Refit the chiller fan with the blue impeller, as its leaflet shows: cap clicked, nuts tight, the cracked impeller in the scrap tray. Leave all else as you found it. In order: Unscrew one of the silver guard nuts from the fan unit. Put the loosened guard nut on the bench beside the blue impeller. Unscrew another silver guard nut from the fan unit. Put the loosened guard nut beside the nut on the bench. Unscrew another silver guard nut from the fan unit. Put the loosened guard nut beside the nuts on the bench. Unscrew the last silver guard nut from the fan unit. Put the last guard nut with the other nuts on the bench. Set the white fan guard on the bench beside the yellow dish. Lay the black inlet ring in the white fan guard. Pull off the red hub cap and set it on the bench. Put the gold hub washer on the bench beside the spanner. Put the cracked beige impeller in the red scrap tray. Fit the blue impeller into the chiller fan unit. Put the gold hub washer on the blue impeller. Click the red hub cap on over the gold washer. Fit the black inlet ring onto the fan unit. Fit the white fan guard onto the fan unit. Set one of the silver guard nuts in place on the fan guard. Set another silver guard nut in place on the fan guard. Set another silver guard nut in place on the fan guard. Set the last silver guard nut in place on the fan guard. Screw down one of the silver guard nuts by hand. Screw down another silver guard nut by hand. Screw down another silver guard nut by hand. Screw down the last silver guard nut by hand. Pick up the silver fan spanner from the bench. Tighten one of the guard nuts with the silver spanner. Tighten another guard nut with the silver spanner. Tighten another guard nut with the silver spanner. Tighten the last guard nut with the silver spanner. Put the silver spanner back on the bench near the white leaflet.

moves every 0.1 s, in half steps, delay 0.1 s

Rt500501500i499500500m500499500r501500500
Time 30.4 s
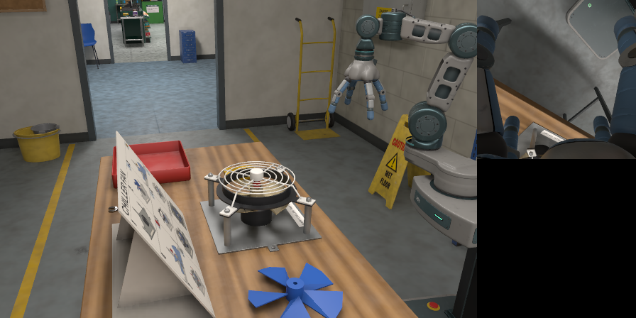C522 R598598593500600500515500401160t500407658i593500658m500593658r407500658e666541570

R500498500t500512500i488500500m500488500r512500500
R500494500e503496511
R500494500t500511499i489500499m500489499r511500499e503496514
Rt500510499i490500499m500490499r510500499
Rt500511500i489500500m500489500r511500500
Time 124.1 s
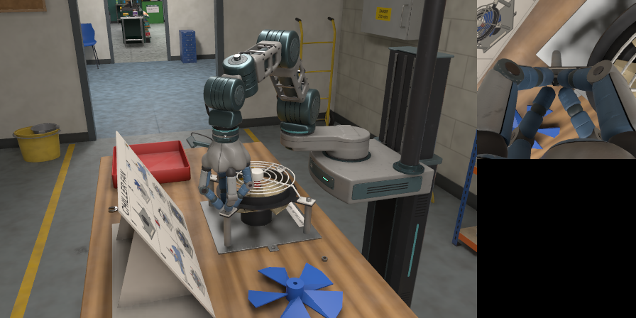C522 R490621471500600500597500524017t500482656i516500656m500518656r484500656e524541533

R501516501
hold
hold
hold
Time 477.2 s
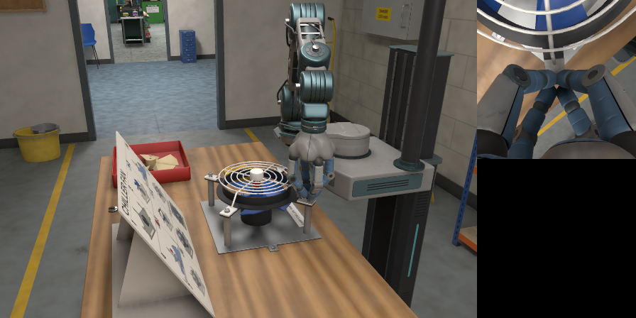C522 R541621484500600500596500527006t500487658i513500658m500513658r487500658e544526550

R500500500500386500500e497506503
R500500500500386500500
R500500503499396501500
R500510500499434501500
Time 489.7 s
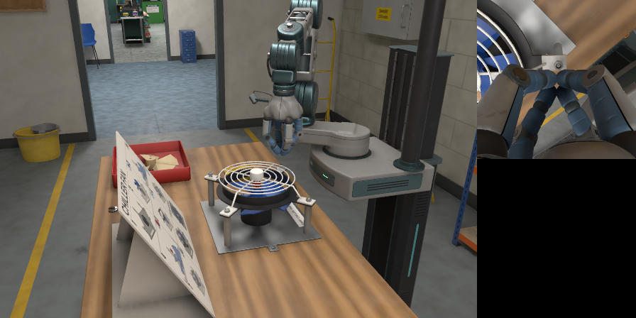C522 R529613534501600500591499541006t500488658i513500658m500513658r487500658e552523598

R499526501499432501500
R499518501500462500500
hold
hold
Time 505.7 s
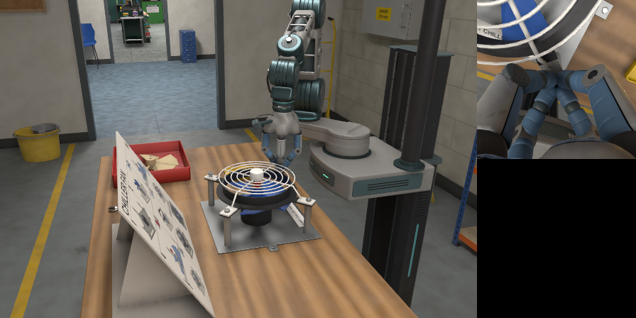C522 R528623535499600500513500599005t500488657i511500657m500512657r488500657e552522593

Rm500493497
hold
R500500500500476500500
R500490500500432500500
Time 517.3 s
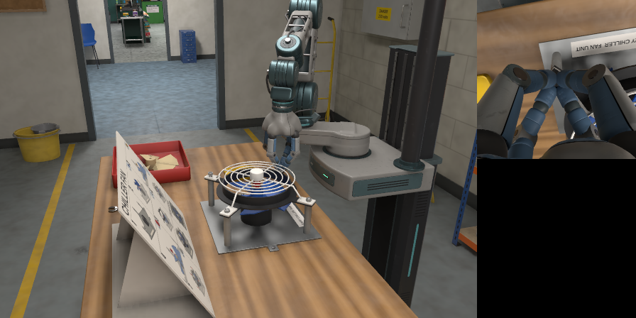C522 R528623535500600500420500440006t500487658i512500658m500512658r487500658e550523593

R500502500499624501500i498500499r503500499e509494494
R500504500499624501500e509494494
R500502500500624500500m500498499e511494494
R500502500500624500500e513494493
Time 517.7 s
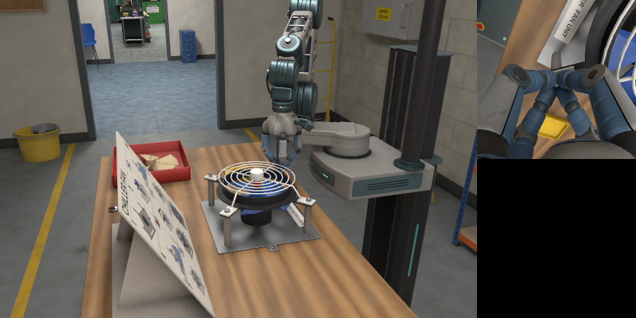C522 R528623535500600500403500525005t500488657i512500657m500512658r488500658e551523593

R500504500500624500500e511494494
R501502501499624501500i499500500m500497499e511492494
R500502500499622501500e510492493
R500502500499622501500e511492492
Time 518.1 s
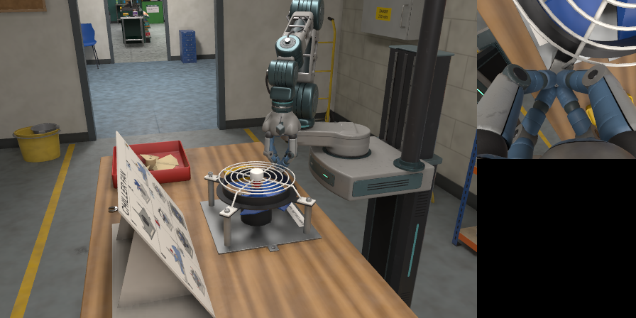C522 R528623535500600500459500591005t500488657i513500658m500512658r488500658e551524594

R500502500500616500500t500502500e513492490
R500504500500574500500e513492490
R500504500500528503500e511492492
R500502500500506503500e511492492
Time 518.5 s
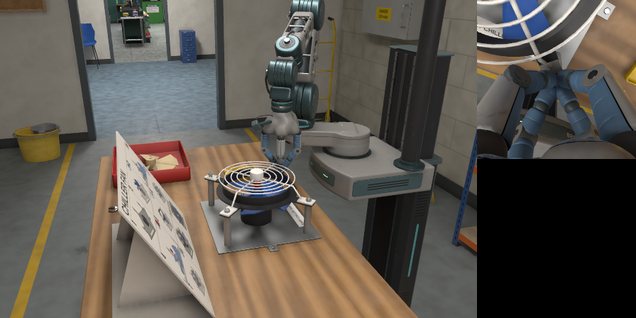C522 R528623535500600500512500599004t500488658i513500658m500512658r488500658e551524594

Rt500501499e513492490
Ri499500499e513492490
hold
hold
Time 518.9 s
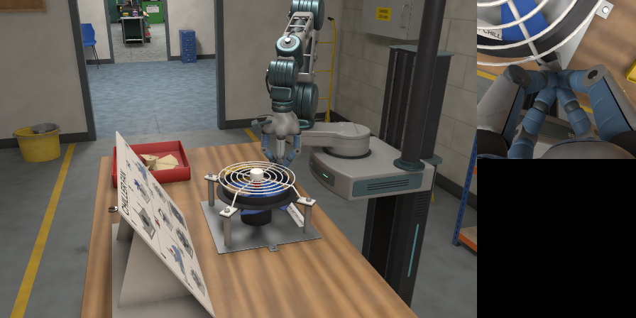C522 R528623535500600500513500599005t500488657i513500658m500512658r488500658e551524594

R500484500500478500500i499500500e494494508
R499466499500450500500e494490514
R494460500500418500500t500501500m500499500r501500500e501492513
R487460498499396499500t500499500m500500499r500500499
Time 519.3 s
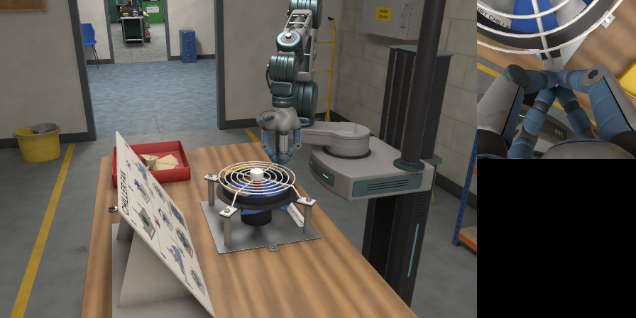C522 R528617535499600500478500598005t500488658i513500658m500512658r488500658e551522596

R475462491501384499500t500499500m500500499r500500499
R465462490500380500500t500500499
R458466488500380500500t500501500r501500500
R452472488500382500500m500499500
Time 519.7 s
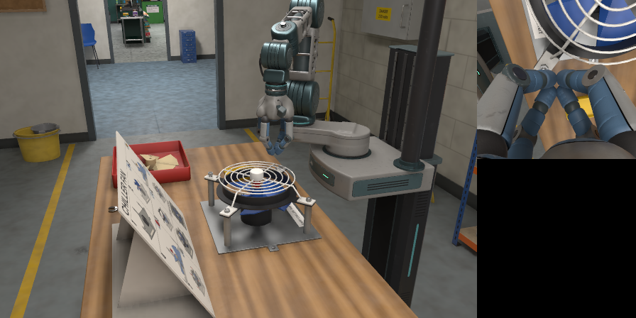C522 R521609533500600500411500546006t500487657i513500658m500513657r487500657e551522595

R449478488500380500500
R448482487501380501500
R445486487501380501500
R444490485500380500500
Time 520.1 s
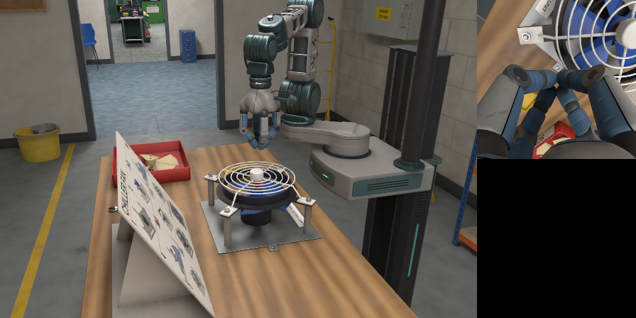C522 R510605530500600500408500461006t500488658i513500658m500513658r487500658e548522588

R445494487500380500500
R445496487499380501500
R445498487500382503500
R444502485500382503500
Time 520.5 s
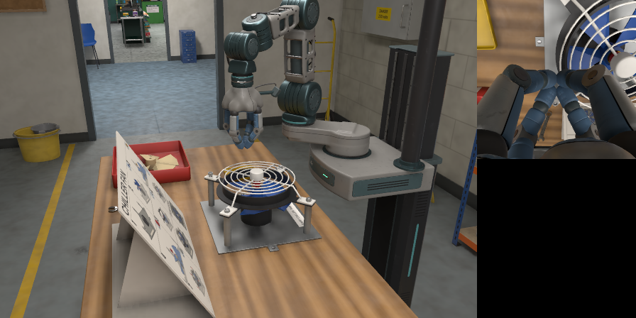C522 R498604527501600500471500404006t500488658i513500658m500513658r487500658e542522581

R445506484499380501500
R446510485500380500500
R449514488500380503500
R453516487500380503500
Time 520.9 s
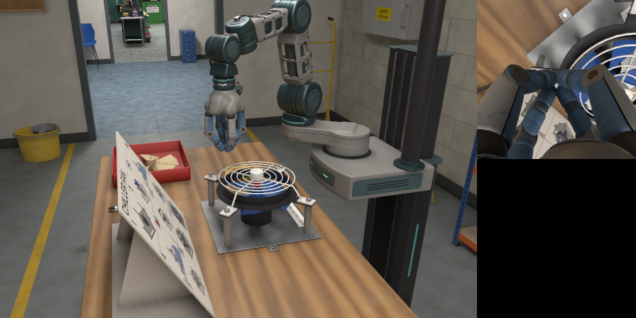C522 R486606524501600500556500417006t500488658i513500658m500513658r487500658e535524575

R459520490499380501500
R466524491499380501500e472518486
R475528494499382501500e479518493
R484528496499384501500
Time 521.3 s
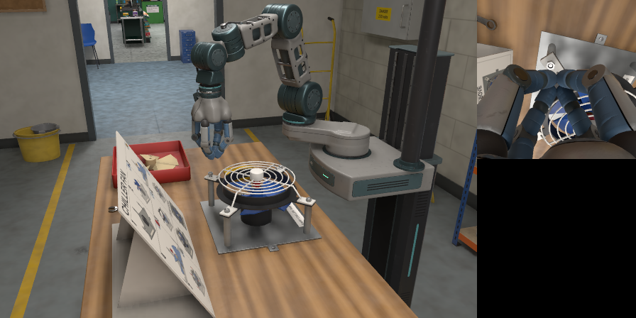C522 R479610523501600500598499479006t500488658i513500658m500512658r487500658e530527571

R492530497499402501500
R497530497500424503500
R500518500500458503500
R501506501500486500500
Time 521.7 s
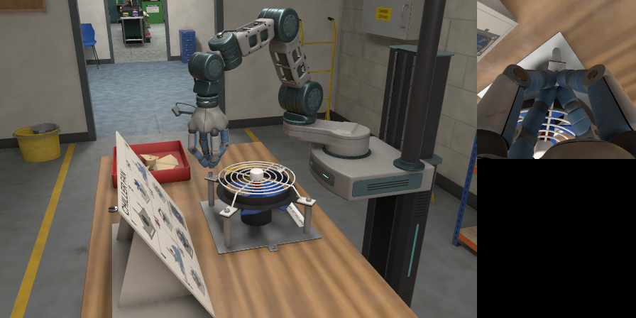C522 R477617522500600500590500544006t500488658i513500658m500512658r487500658e527529570

hold
R500500500500500500500
hold
hold
R500512500500492500500
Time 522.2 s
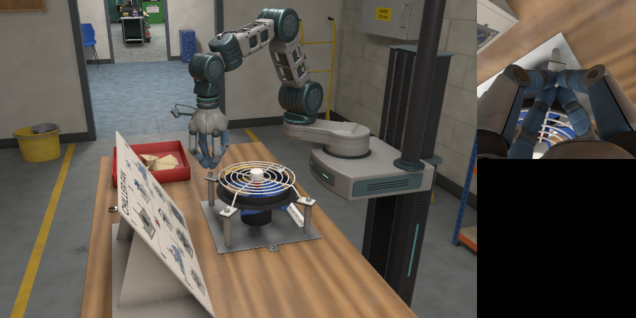C522 R477617522500600500589500545006t500488658i513500658m500512658r487500658e527529570

R499526499500486500500
R500530500500490500500
R500524500499504501500
R501514501500548500500
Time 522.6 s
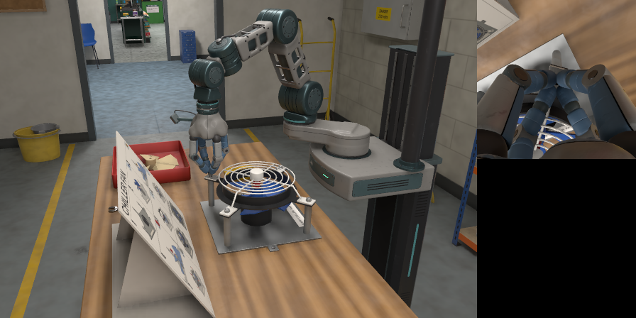C522 R477622522500600500586500551006t500488658i513500658m500512658r487500658e526530569

R500506500500594500500
R500506500500618500500i499500499
R500506500500624500500
R500506500500624500500i498500499
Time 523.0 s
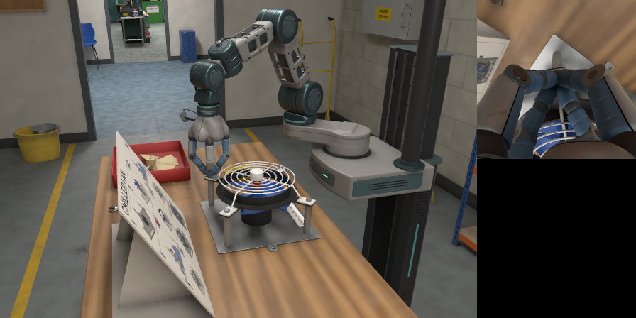C522 R477622522499600500599501486006t500488658i513500658m500513658r487500658e526530568

R500506500500624500500t500501499i498500499
R500506500500624500500e497504500
R500506500500622497500r502500499
R500506500499622499500i497500499
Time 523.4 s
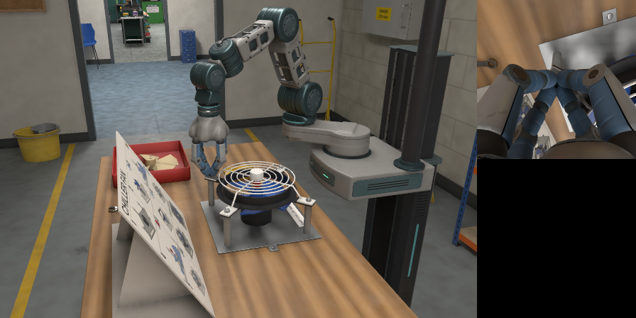C522 R477622522499600500560501420006t500488657i513500658m500513658r487500658e526529568

R500506500500624500500
R500504500500624500500
R499506499499622499500m500498500
R499506499499622499500
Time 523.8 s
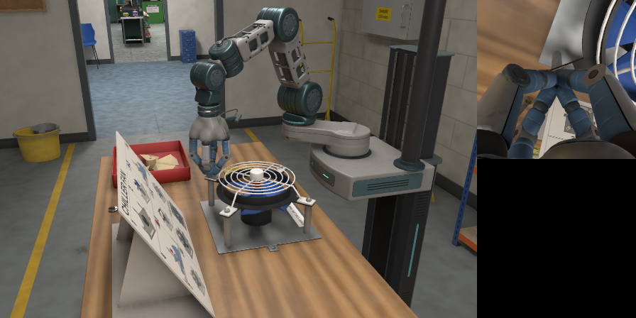C522 R477622522499600500464500407006t500488657i513500658m500513658r487500658e526528567

R500506500500624500500i496500499r502500499
R500506500501624499500t500502500i496500498
R500506500499624499500m500498499
R500506500499622499500r503500499
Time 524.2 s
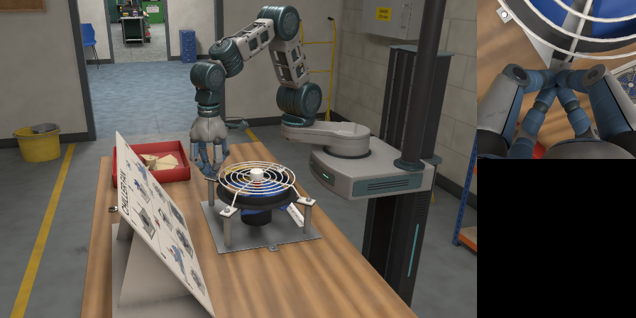C522 R477622522500600500405500470006t500488658i513500658m500512658r487500658e526527566

R500506500500622500500e497502497
R499506499500624500500
R499506501500624500500
R500506500500624500500t500502499
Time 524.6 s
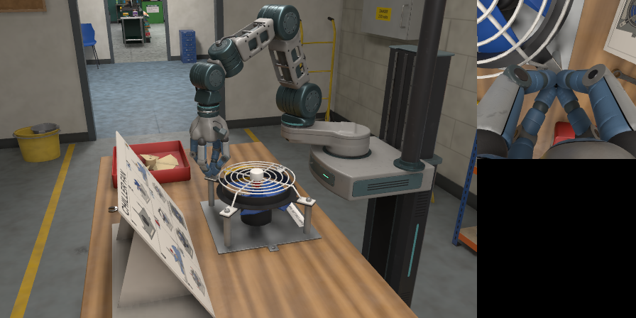C522 R477622522499600500417500556005t500488658i512500658m500512658r487500658e527527565

R500506500500624500500m500498499r504500499
R500506500500622500500r504500498
R500506500500622500500i496500498m500498498
R499506501500624500500
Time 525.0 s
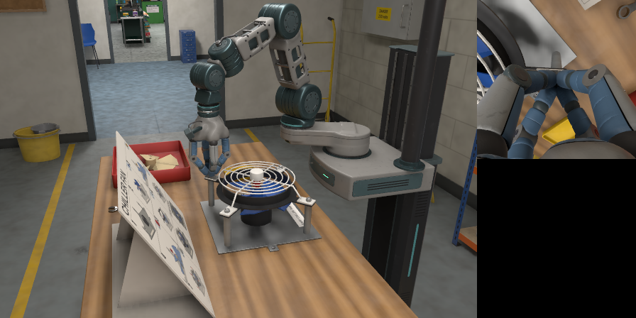C522 R477622522500600500481500598005t500488658i512500657m500512658r487500658e527526564

R499506501500616500500e499500496
R500506500500574500500t500501499
hold
hold
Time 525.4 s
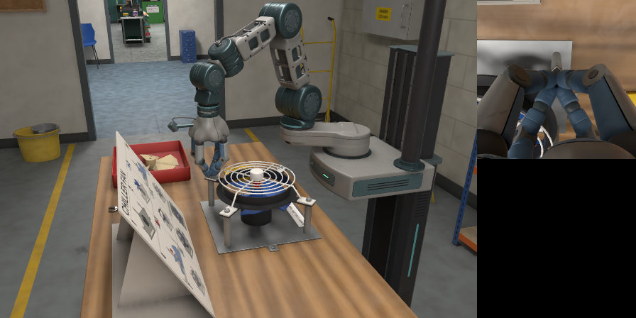C522 R477622522499600500555500584005t500488657i512500657m500513657r488500657e528526563

hold
R499494501500454500500m500497499
R499486501500408500500m500497500r504500499
R500488500500390500500i497500499m500498500
